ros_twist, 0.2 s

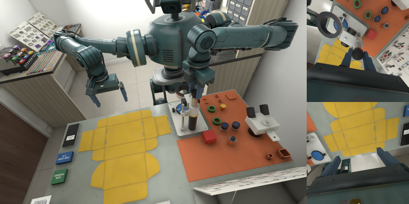R 320 -359 246, 0 0 -100, 0 -100 0, 110. L 395 -20 270, 0 0 -100, 95 32 0, 32. Base. Camera 775 -187 667, -69 0 -73, 15 98 -14

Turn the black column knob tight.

right_twist: {linear: {x: 0.000, y: 0.000, z: 0.000}, angular: {x: 0.00, y: 0.00, z: 0.00}}
right_gripper: {position: 0.110}
left_twist: {linear: {x: 0.000, y: 0.000, z: 0.000}, angular: {x: 0.02, y: 0.01, z: 0.01}}
left_gripper: {position: 0.023}
cmd_vel: {linear: {x: 0.000, y: 0.000}, angular: {z: 0.00}}
